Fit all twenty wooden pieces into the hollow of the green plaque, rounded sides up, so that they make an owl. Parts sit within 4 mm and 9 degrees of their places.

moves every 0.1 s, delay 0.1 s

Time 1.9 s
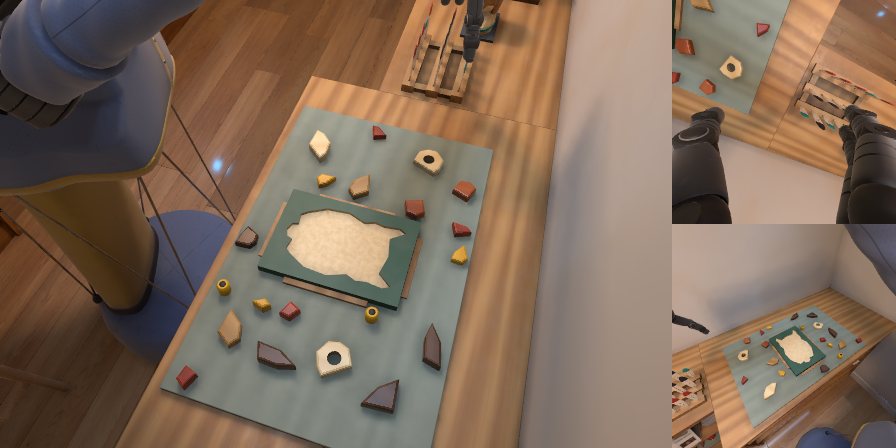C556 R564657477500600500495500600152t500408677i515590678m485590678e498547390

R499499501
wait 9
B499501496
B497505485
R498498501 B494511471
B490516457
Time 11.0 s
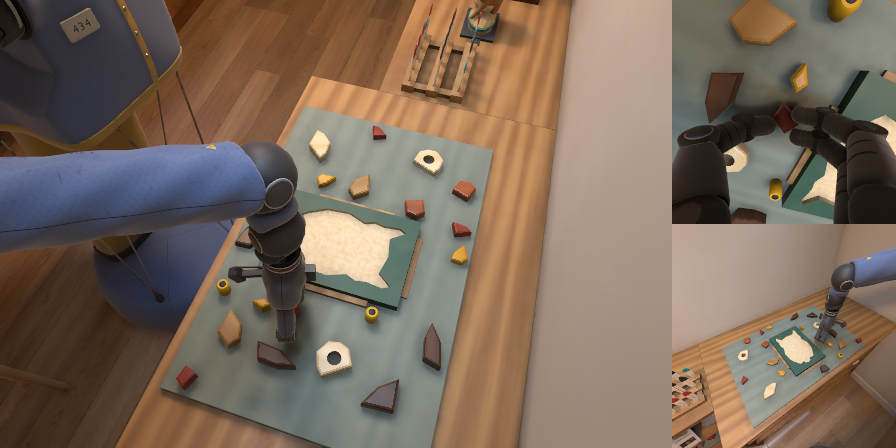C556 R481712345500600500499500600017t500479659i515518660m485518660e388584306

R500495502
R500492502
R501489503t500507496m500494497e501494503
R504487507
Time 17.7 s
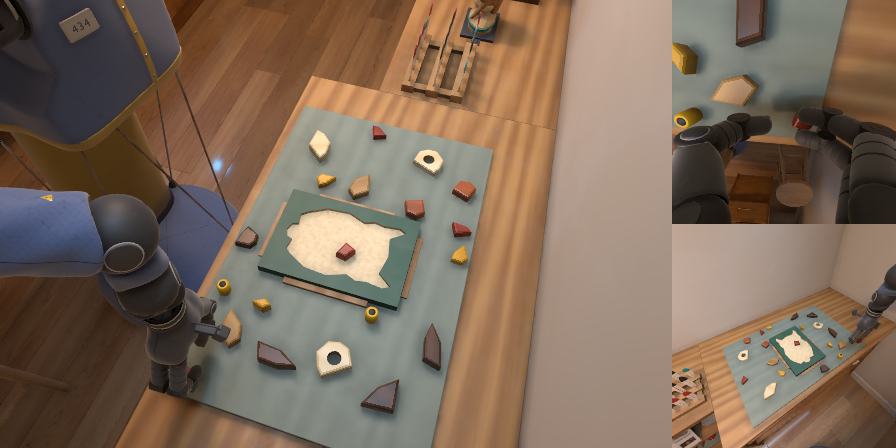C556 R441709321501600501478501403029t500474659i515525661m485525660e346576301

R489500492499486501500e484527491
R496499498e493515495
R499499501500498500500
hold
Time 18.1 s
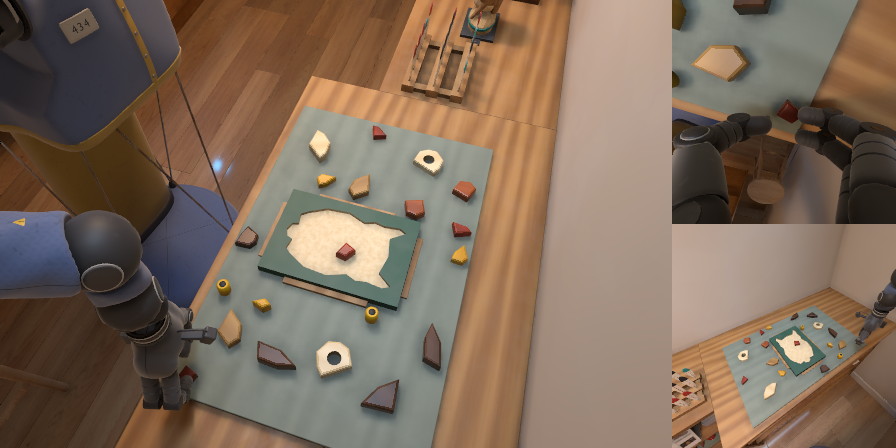C556 R437710317500600500496500400029t500474659i515525661m485525660e337588297

hold
R500500500499500500500
R501501498499499500500e500510497
R501504499e500515496
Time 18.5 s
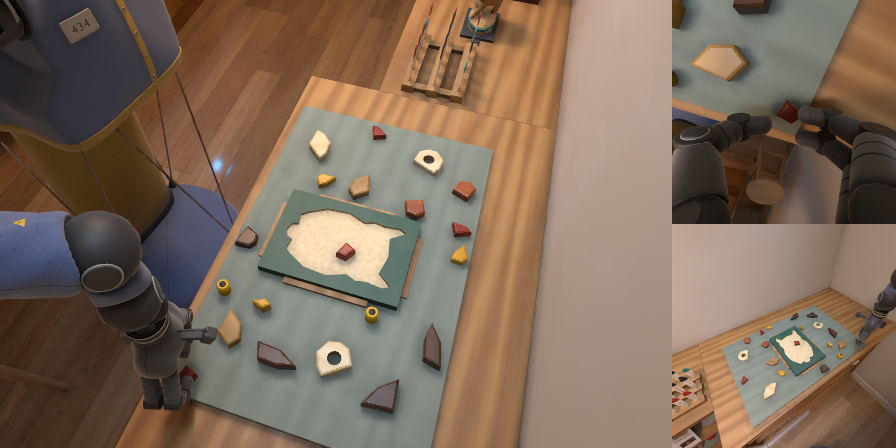C556 R437710317500600500496500400029t500474659i515525661m485525660e337588297

R500507500e500515496
R500507501e500511497
R500506501
R500504501
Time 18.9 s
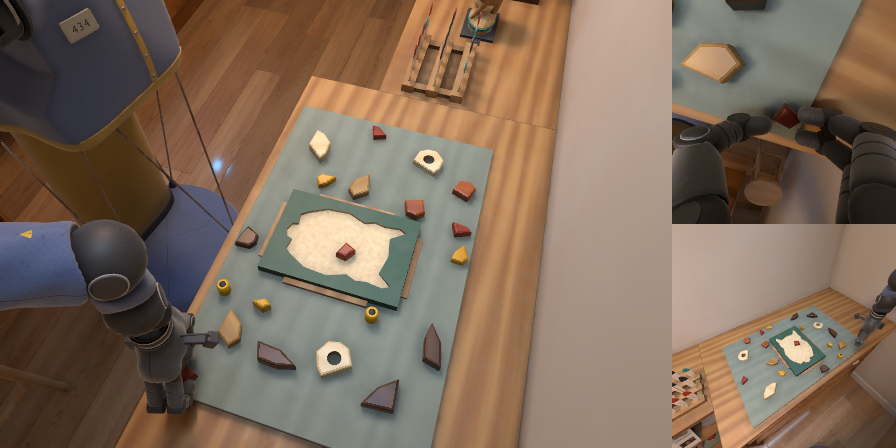C556 R437714317500600500497500400029t500474659i515525661m485525660e337593295

R499502501
hold
hold
hold
Rt500505500i500494500m500495500
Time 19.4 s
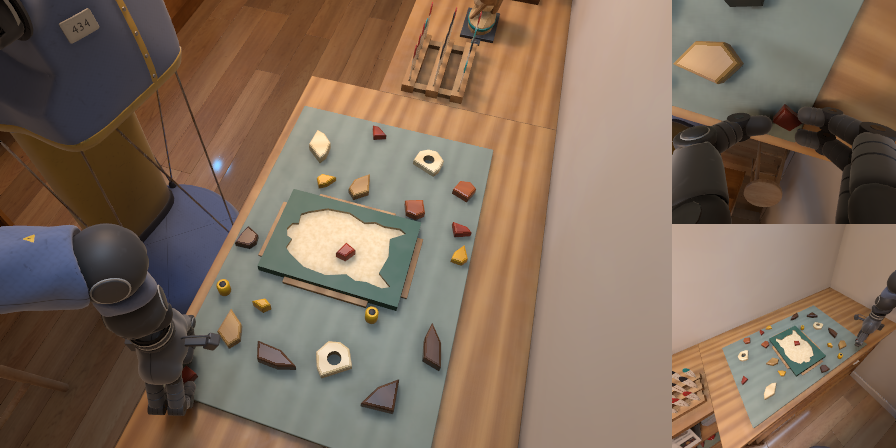C556 R437715316500600500497500400029t500474659i515525661m485525660e337594295

hold
Rm500495500
Rt500503500i500496500m500496500
Rt500501498i500497498m500498498
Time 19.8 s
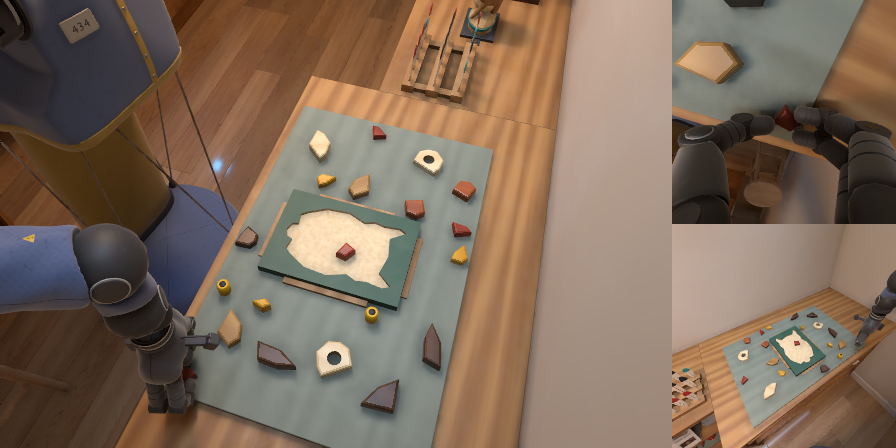C556 R437715316500600500497500400021t500478659i515521661m485521661e337594295

Rt500506495i500494496m500494496
Rt500510493i500490495m500491495
Rt500510494i500492496m500492496
R500497501t500511495i500491496
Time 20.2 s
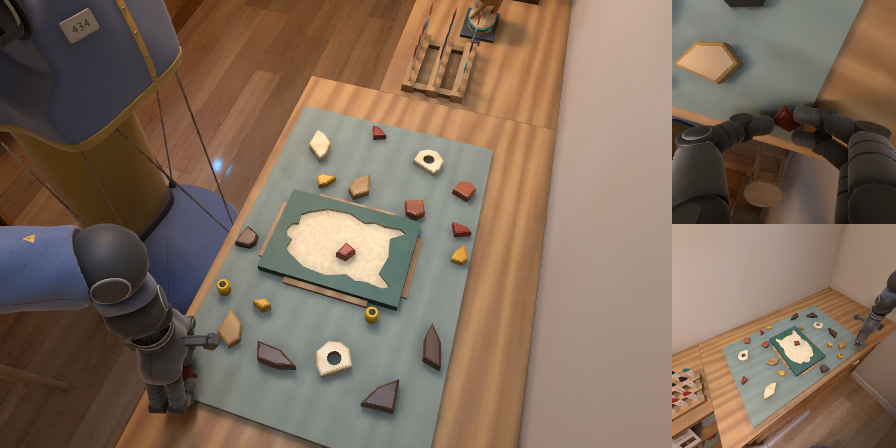C556 R437715316500600500497500400021t500477659i515520660m485520660e337594295

R500495502m500492497
R500493502t500510495i500492496
R500491501i500492497
R500492501t500509495m500493497
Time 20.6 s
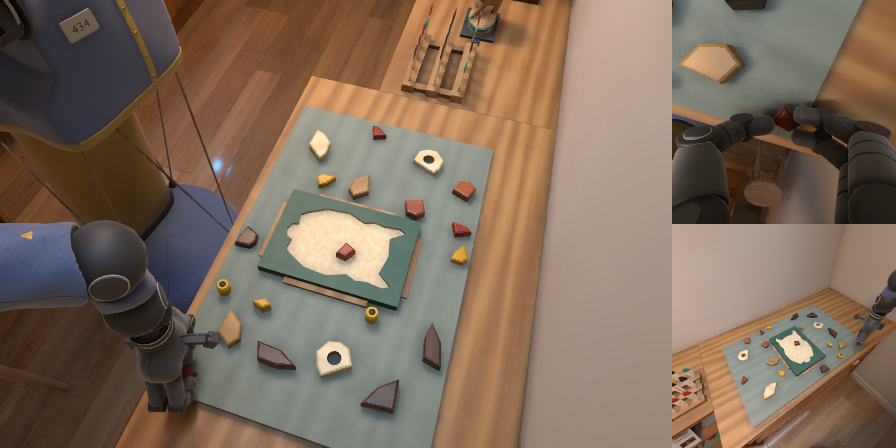C556 R437713317500600500497500400021t500477659i515520660m485520660e337594295

Ri500493497
Rt500508496
hold
Rm500494498
R499496501i500494497
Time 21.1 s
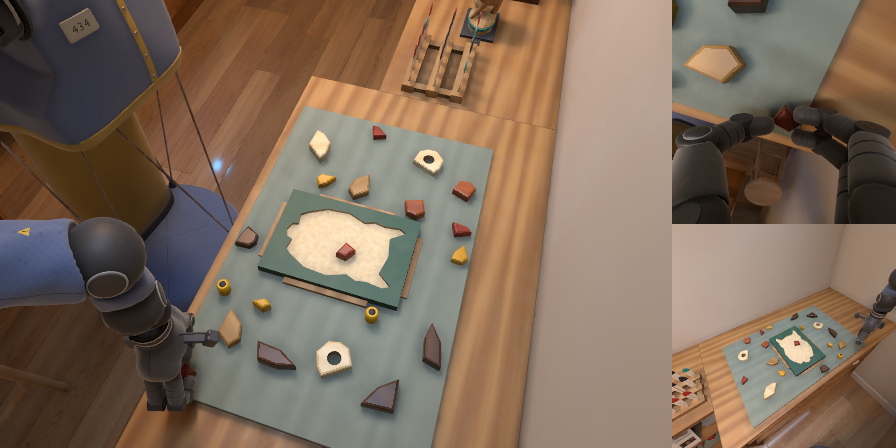C556 R438712317500600500497500400021t500477659i515520661m485520660e337593295

R499493501
R501490503500501500500
R504486505500503500500t500507496
R510485511500509500500
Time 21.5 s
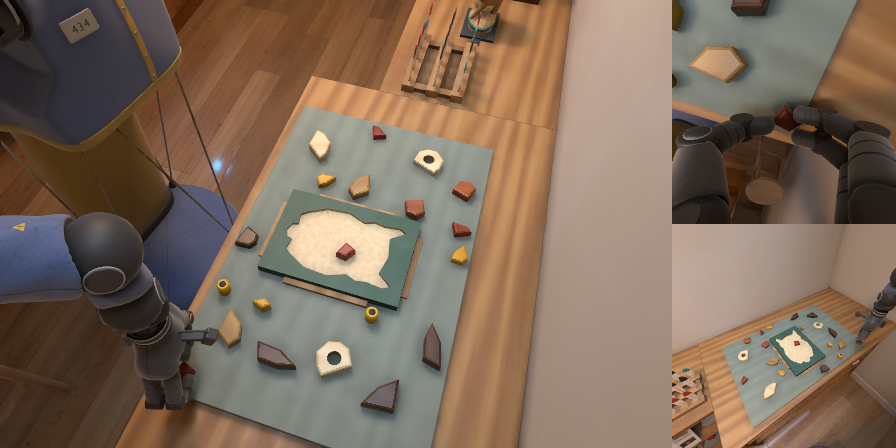C556 R438710317500600500496500400021t500477659i515520661m485520660e336593295

R517487518500516500500e520489503
R526492526500525501500
R535496533500533501500
R540498538500537500500
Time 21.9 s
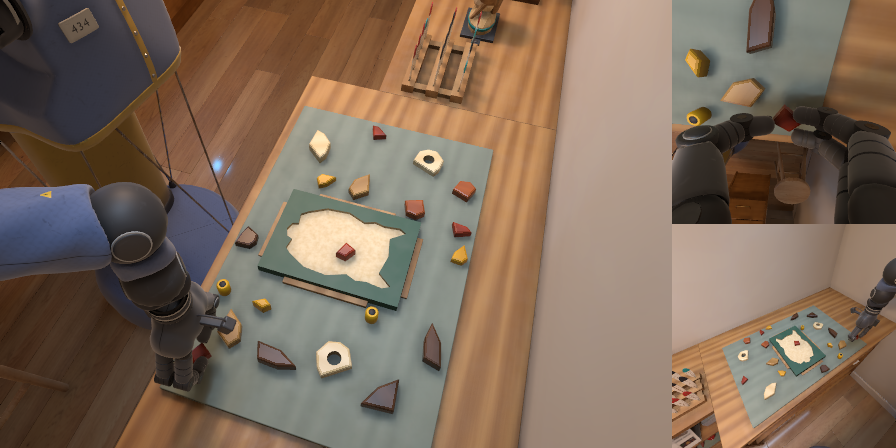C556 R446706325500600500468500405021t500477659i515520661m485520660e345588297

R541498539500539499500e550493509
R540498539500539499500
R541498541500540499500
R541499541500541500500
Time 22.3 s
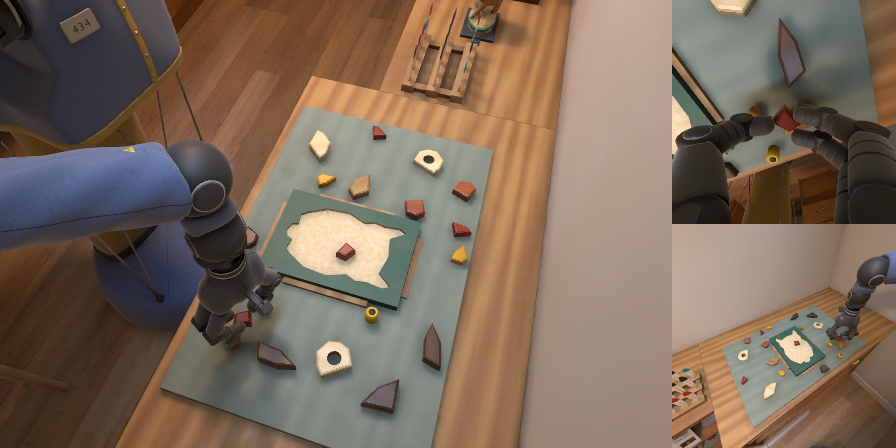C556 R464705341500600500423500436021t500477659i515520661m485520660e367584300

R542499541500541500500e552502515
R543498541500541500500e551502517
R543498542500542499500e550504519
R544498542500543499500e550507521
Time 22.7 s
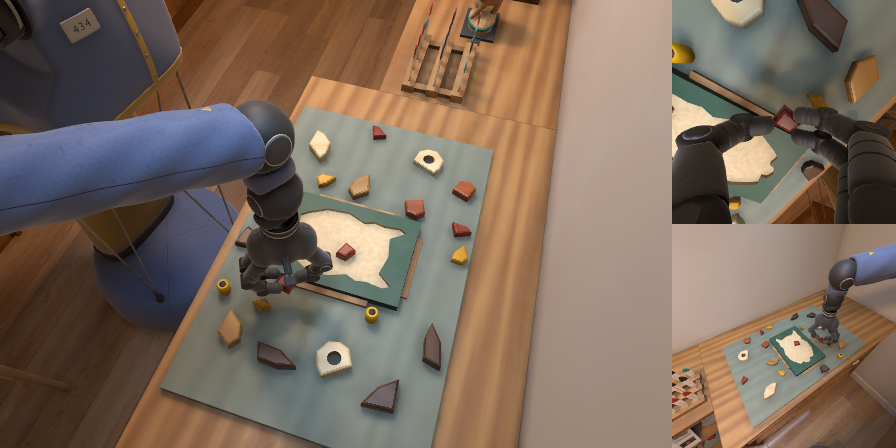C556 R482705358499600500400499491021t500477659i515520661m485520660e390584307

R544499543500543499500e550511522
R545499543500543499500e550511525
R540500539500539499500e545502528
R533500533500532500500e537493528
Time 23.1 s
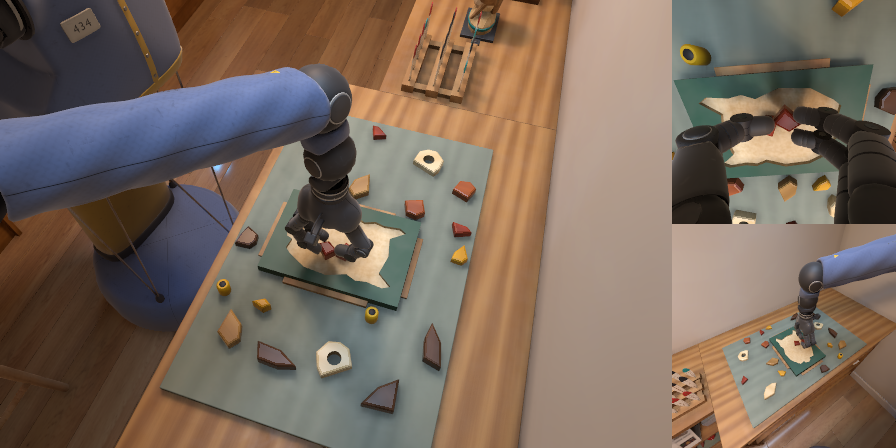C556 R501706375499600500414499550021t500477659i515520661m485520660e412587317

R523498524500523499500e525496520
R514499515500515499500
R507500508500508499500
hold
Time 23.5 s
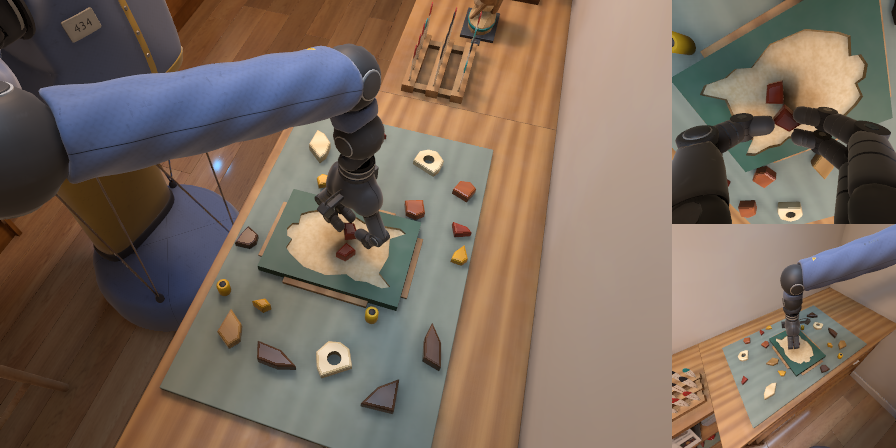C556 R509706384500600500433500574021t500477659i515520661m485520660e423585326

hold
hold
hold
R499499501
R499501501
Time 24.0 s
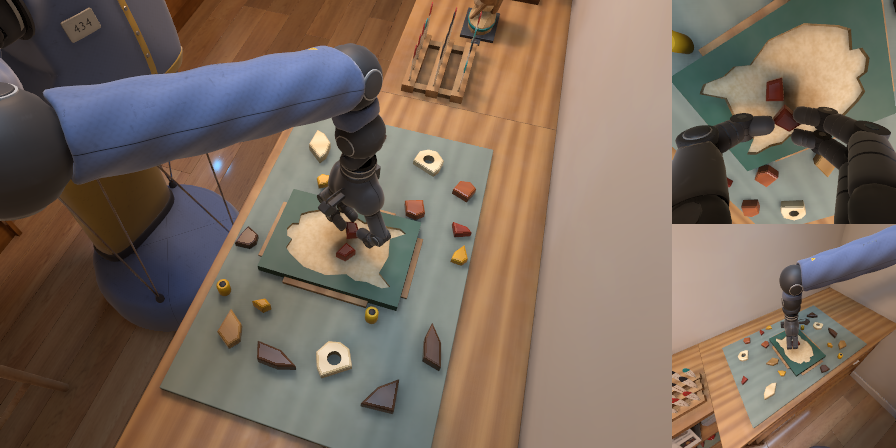C556 R510706384500600500433500575021t500477659i515520661m485520660e424585327

R499503501
R500504502
R500504502
R500505501
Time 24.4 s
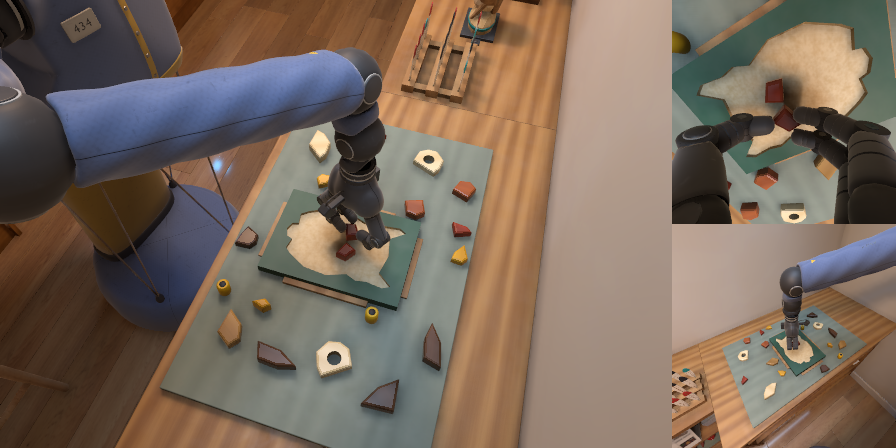C556 R510708384500600500433500575021t500477659i515520661m485520660e424586327

R499505501
R499505501
R499504502
R499504501
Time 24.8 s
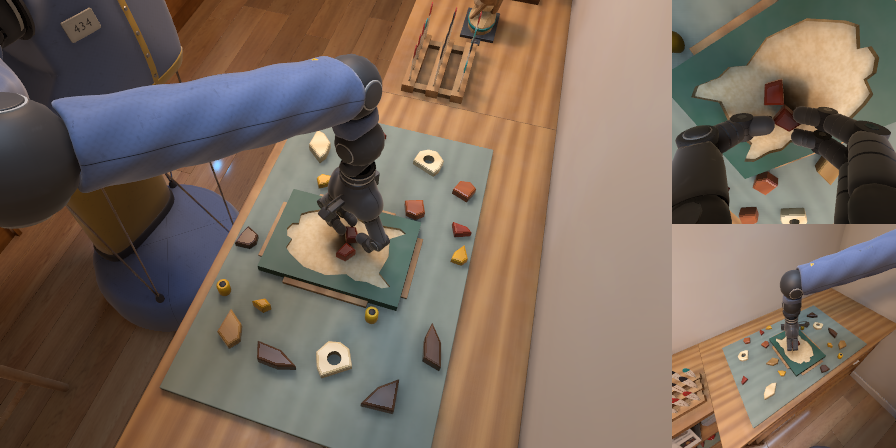C556 R510710384500600500433500575021t500477659i515520661m485520660e425588326

R500504501
hold
R500501502
hold
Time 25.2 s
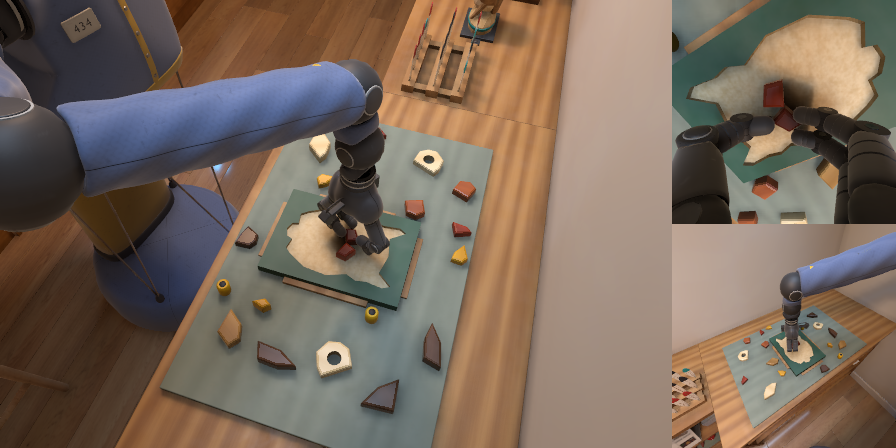C556 R510712384500600500433500575021t500477659i515520661m485520660e425589326

R499499501
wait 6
Rt500503498i500497499m500497499
Rt500499500i500501500m500501500
Rt500498500i500502500m500502500
Rt500497500i500503500m500503500
Rt500498500i500503500
hold
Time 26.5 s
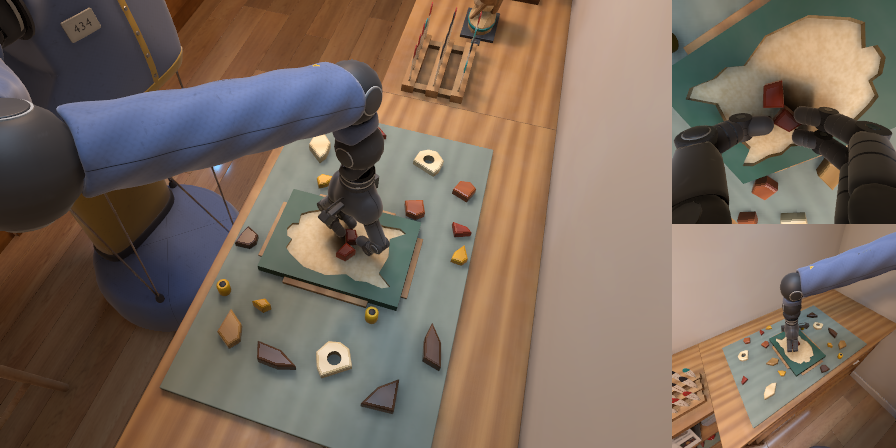C556 R510712384500600500433500575024t500476659i515521661m485522660e425589326

R499495502t500501500
R499490502
R498489500
R496494498500501500500
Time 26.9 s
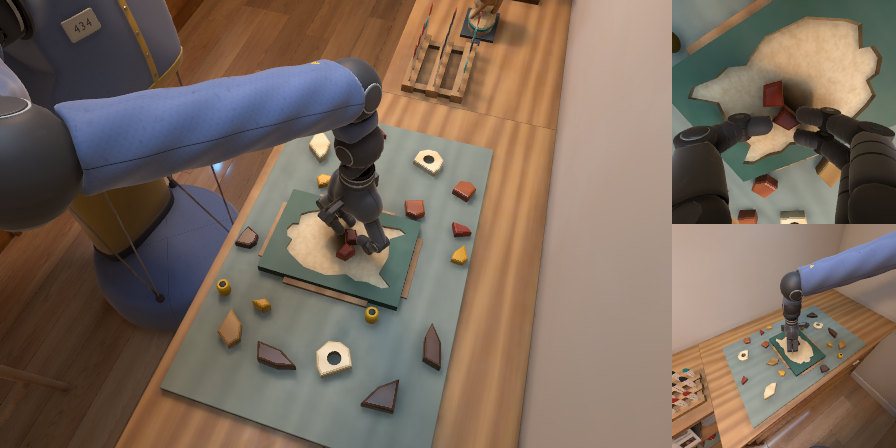C556 R510711384500600500433500575026t500475659i515523661m485523660e425588326

R489497493500504500500
R481497486500507500500
R471496478500510500500
R462497471500513500500e462502474
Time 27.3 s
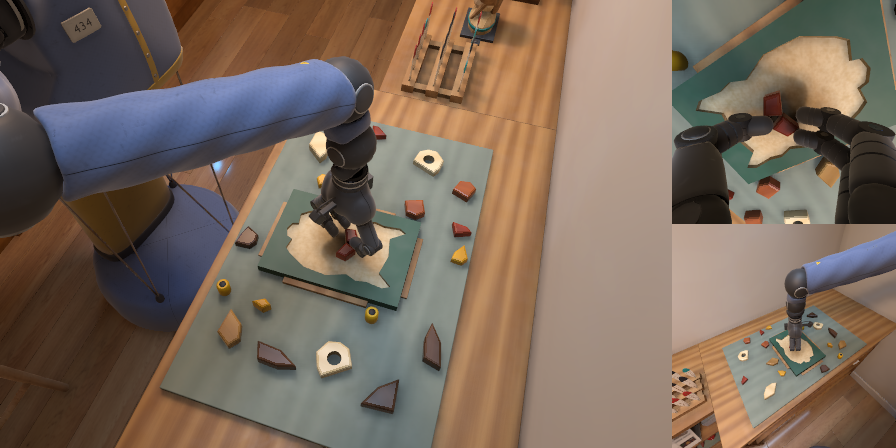C556 R506709381500600500437500578025t500476659i515523661m485523660e420588323

R455498466500515501500
R453498464500516501500
R452499463500516501500
R454500464499516500500e448507475
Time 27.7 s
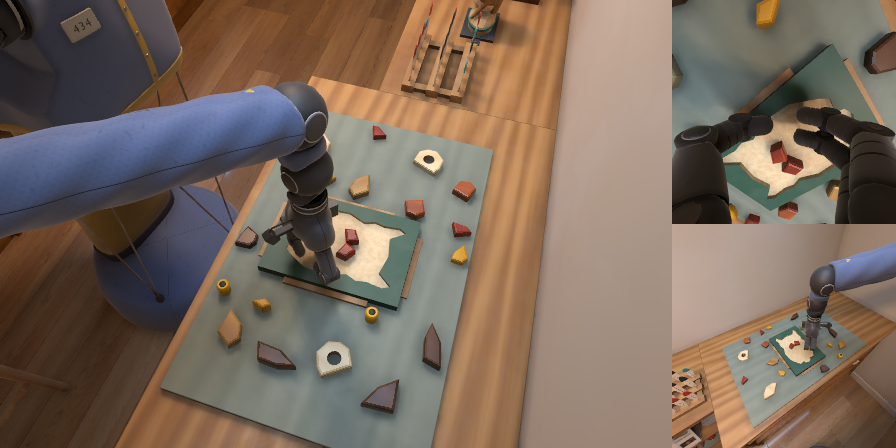C556 R488709367500600500455500589025t500476659i515523661m485523660e401589311

R458501468499514501500e452506479
R465501474500512501500e459506484
R475501481500509501500
R484500489499505501500
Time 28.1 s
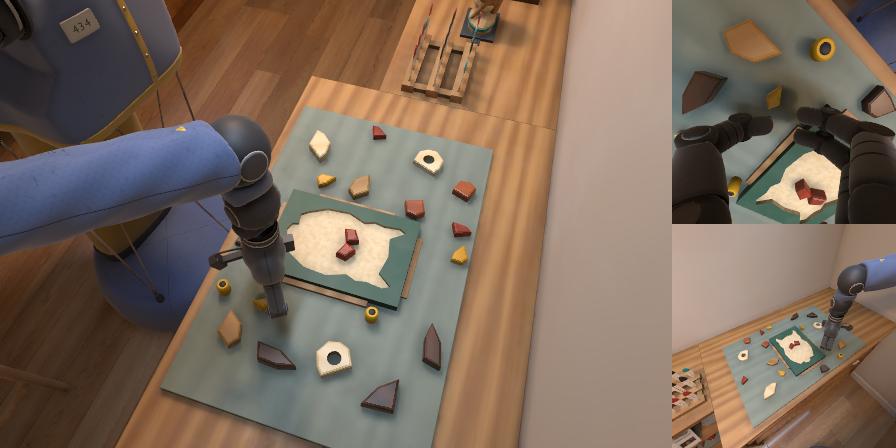C556 R471709353501600500474500597025t500476659i515523661m485523660e381592302

R492500495499502501500
hold
hold
R500498502500500500500
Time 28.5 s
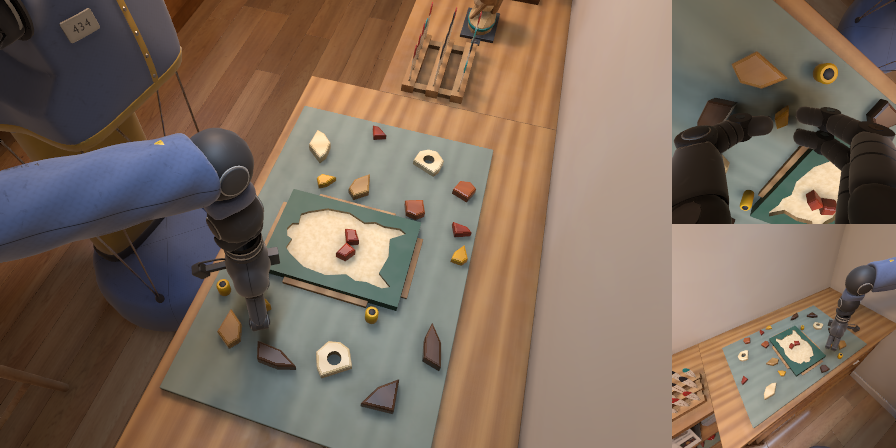C556 R466710349500600500479500598025t500476659i515523661m485523660e376593300

hold
hold
R500500500i500499500m500499500
R501501499t500502499i500497499m500498499
R500503499t500502500m500498500
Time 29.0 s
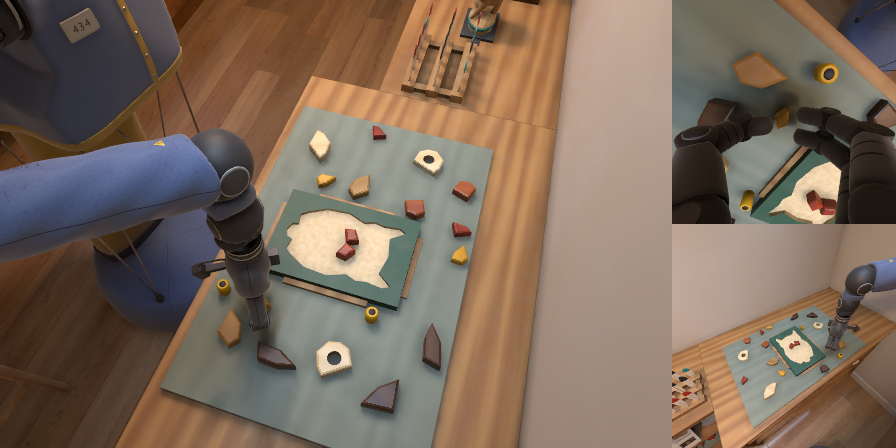C556 R466710349500600500479500598025t500476659i515523661m485523660e376593300

R500505500t500502499m500498499
R500506500t500504499i500497499m500497499
R500504501t500500499i500499500m500499500
R500502501t500500501i500500501
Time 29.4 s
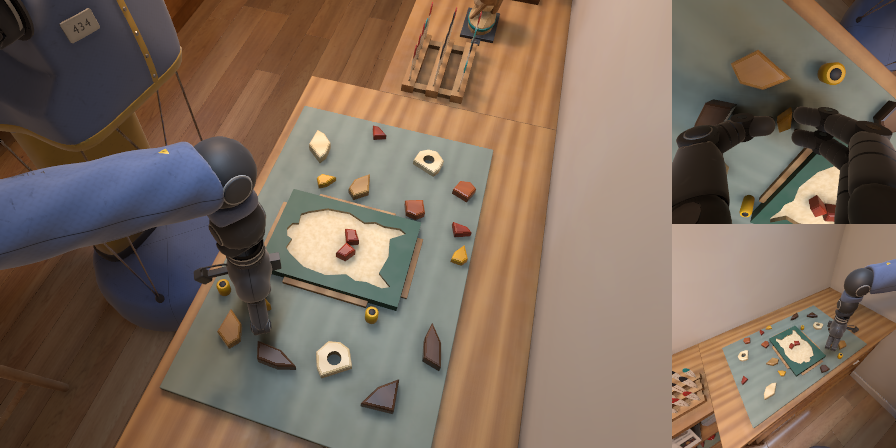C556 R467713348500600500479500598019t500479658i515520660m485520659e376594300

R499501502i500501501
hold
hold
hold
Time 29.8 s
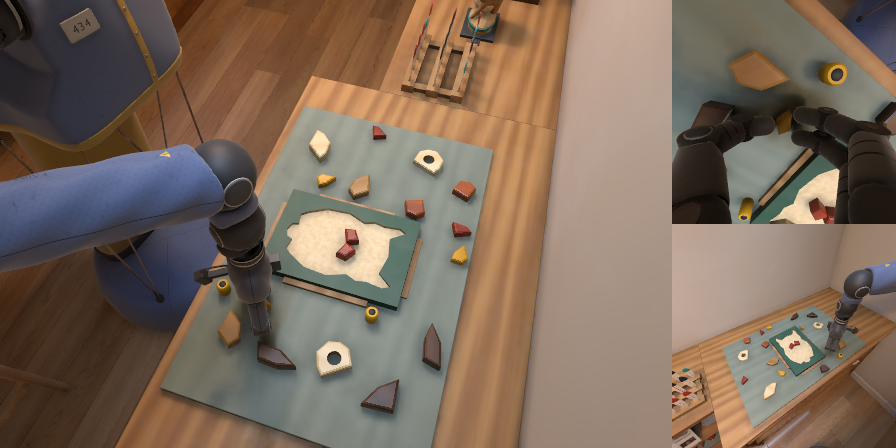C556 R467714348500600500479500598020t500478659i515520660m485520660e376595299

Rt500506500i500495500m500495500
hold
Ri500495500m500495500
Rt500499500i500499500m500499500
Rt500503497i500497498m500497498
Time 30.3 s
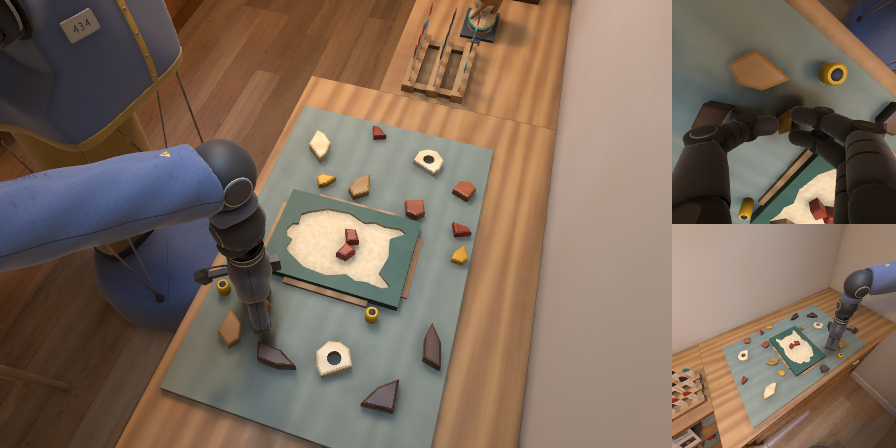C556 R467714348500600500479500598012t500482659i515516661m485517660e376595299

R500499501t500508495i500494496m500494496
R500498501t500511494i500491495m500491496
R500496501t500510495m500492496
R500493501i500492496
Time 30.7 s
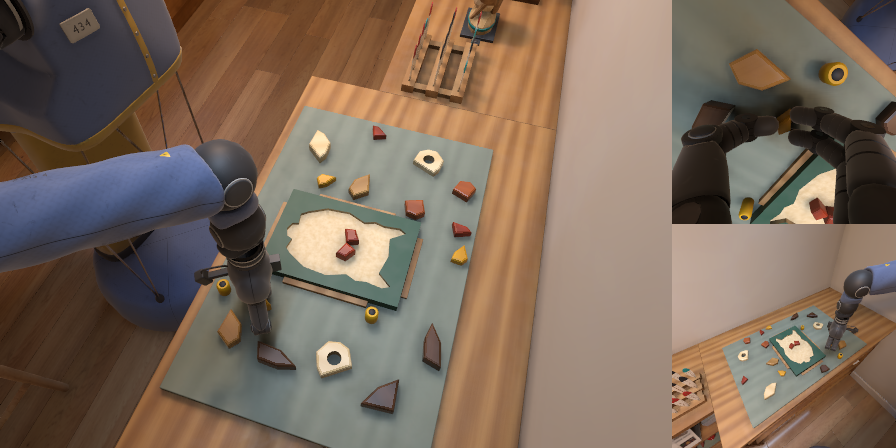C556 R467714348500600500479500598012t500482659i515516660m485516660e376595299

R500491502
R499492502t500509495i500493497m500493497
Rt500508495
R500498501i500494497m500494497
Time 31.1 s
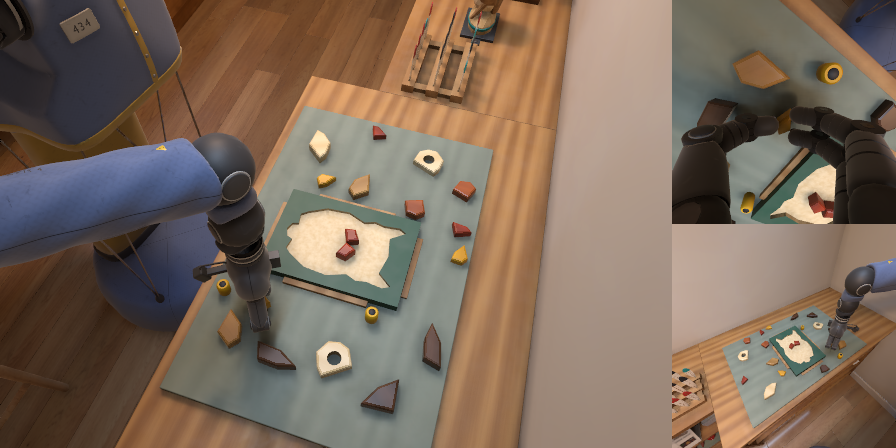C556 R467711348500600500479500598012t500482659i515516660m485516660e376594300

hold
hold
R499495501t500507496
R499491502i500494498e498495501
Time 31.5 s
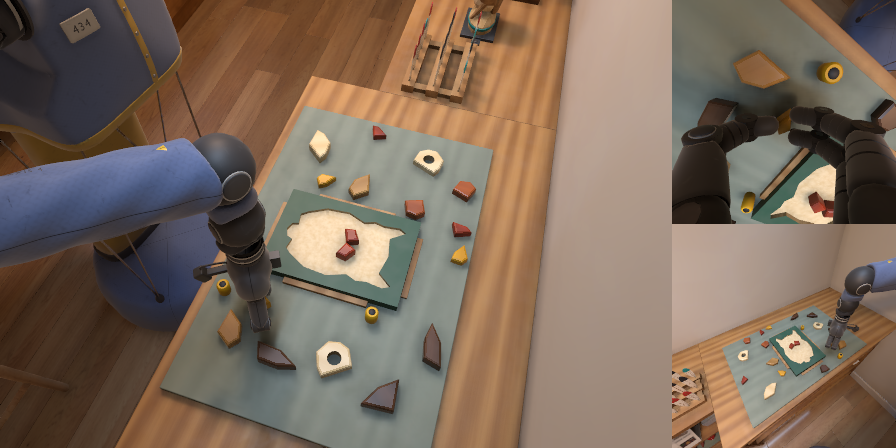C556 R467711348500600500479500598012t500482659i515516660m485516660e376594300

R502487504e501485504
R506485506e506478508
R514486511m500495498e514481510
R522489517500501500500i500495497e524490511
